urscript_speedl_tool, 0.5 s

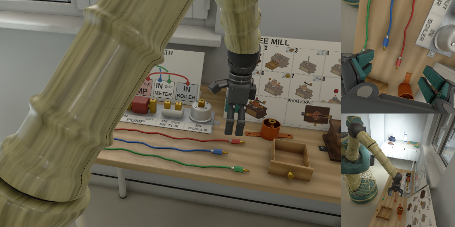R 199 534 755, 0 100 0, 15 0 99, 112. Camera 619, 1 55 83, 100 -1 0

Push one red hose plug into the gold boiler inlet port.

speedl(in_tool([0.004, 0.010, 0.062, 0.00, 0.00, 0.01]), a=5)
rq_move(117)
